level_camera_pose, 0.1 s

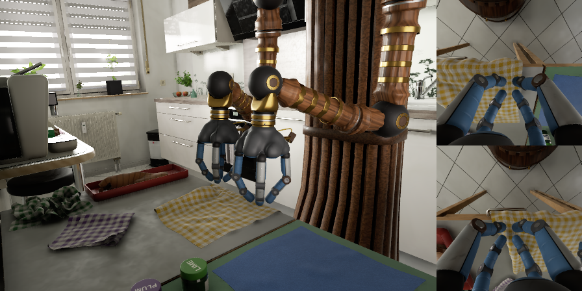R -15 297 891, -7 100 -6, -14 -7 -99, 25, tips 0 -23 178, 22 0 178, 0 22 178, -22 0 178. L 90 296 713, -7 100 -5, 99 7 -15, 26, tips 0 23 179, 22 0 179, 0 -23 179, -22 0 179. Base. Camera 1100, -1 22 98, 100 5 0
R496574473493600494486493401025t500500500i500500500m500500500r500500500 L523574428493600495599507485026t500500500i500500500m500500500r500500500 B500500500

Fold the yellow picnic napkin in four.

R496572474488599491486489402059t500482501i519500501m500519501r481500501 L524572429488599491598511485058t500518500i519500500m500482500r481500500
